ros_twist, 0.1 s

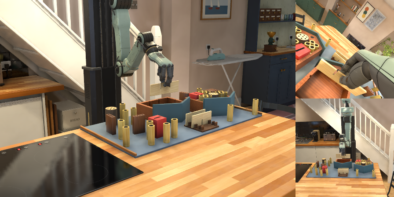R 516 -85 1120, 7 -3 -100, 100 -5 7, 2, tips 20 44 149, 31 66 151, 9 65 150, -13 49 72. Base. Camera 1712 -1405 1494, -69 68 -25, 71 71 0

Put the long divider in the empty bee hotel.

twist: {linear: {x: -0.052, y: -0.001, z: -0.096}, angular: {x: 0.00, y: 0.00, z: 0.00}}
gripper: {position: 0.000}
thumb: {thumb_x: 0.000, thumb_y: 0.000, thumb_z: 0.000}
index: {index_x: 0.000, index_y: 0.000, index_z: 0.000}
middle: {middle_x: 0.000, middle_y: 0.000, middle_z: 0.000}
ring: {ring_x: 0.000, ring_y: 0.000, ring_z: 0.000}
cmd_vel: {linear: {x: 0.000, y: 0.000}, angular: {z: 0.00}}
